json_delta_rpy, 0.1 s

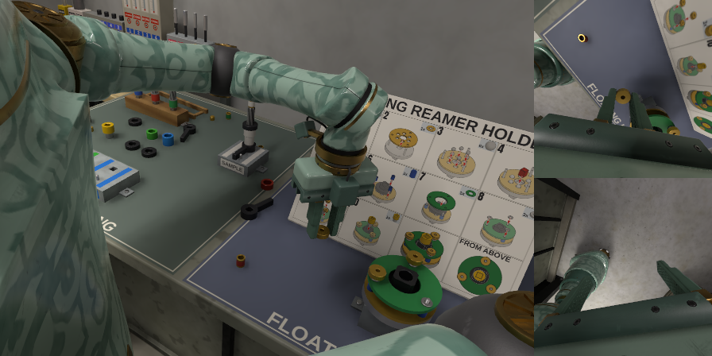R 320 -477 224, 0 0 -100, 0 -100 0, 110. L 429 172 129, -1 1 -100, 100 9 -1, 24. Base. Camera 221 -260 526, 21 81 -55, 98 -19 8

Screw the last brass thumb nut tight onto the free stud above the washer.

{"left": {"position": {"x": 10.0, "y": -11.8, "z": 4.7}, "rotation": {"roll": 0.0, "pitch": -0.3, "yaw": 4.0}, "grip": 0.00}}
